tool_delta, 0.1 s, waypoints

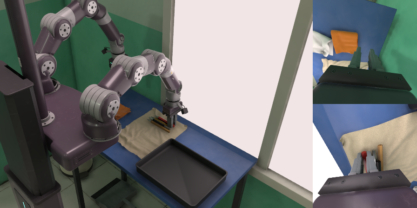R 92 1021 1280, 0 100 0, -69 0 -73, 15. L -175 878 1493, 5 100 6, 68 -8 73, 25. Base. Camera 1041, 1 58 82, 100 -1 0

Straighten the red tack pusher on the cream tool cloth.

R500506484500500500492 L500500500 B500500500
